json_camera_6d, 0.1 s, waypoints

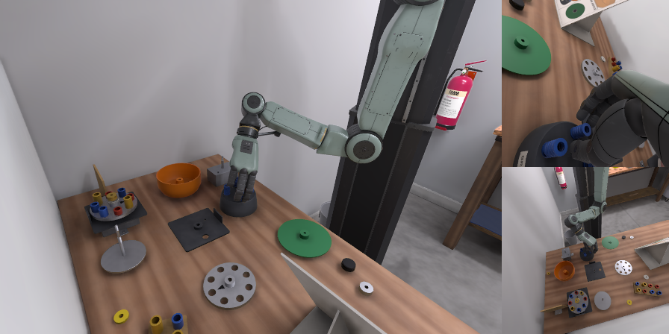R -28 75 816, -23 86 45, 0 47 -88, 32, tips 19 30 149, 31 82 150, 8 82 150, -13 48 79. Base. Camera 1401, 3 -88 -48
{"arm": {"position": [-0.028, 0.075, 0.816], "rotation": [0.972, 0.208, 0.106, -0.003, 0.467, -0.884], "gripper": 0.032, "thumb": [0.019, 0.030, 0.149], "index": [0.031, 0.082, 0.150], "middle": [0.008, 0.082, 0.150], "ring": [-0.013, 0.048, 0.079]}, "base": [0.000, 0.000, 0.000]}

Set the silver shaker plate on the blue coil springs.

{"arm": {"position": [-0.029, 0.067, 0.811], "rotation": [0.972, 0.208, 0.106, -0.003, 0.466, -0.885], "gripper": 0.033, "thumb": [0.020, 0.031, 0.149], "index": [0.031, 0.082, 0.150], "middle": [0.008, 0.082, 0.150], "ring": [-0.013, 0.049, 0.078]}, "base": [0.000, 0.000, 0.000]}
